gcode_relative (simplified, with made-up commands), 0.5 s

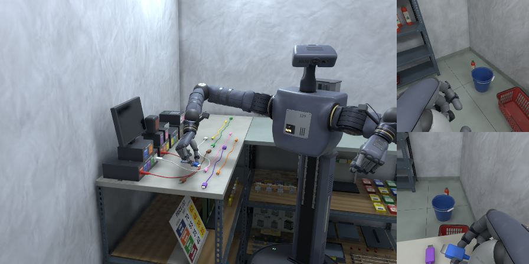R 530 -236 89, -1 50 -87, 100 4 1, 7, tips 16 30 124, 16 60 125, 7 45 65, -10 43 57, -21 41 52. L 400 360 192, 17 -47 -86, -94 -34 0, 15, tips 17 -26 106, 17 -68 108, 7 -44 74, -10 -40 66, -21 -39 60. Base. Camera 1486 763 636, -67 -68 -29, -71 70 0

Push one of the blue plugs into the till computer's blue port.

T1 G91 G1 X7.3 Y-16.8 Z-4.6 A0.0 B0.0 C-18.0 S0.0
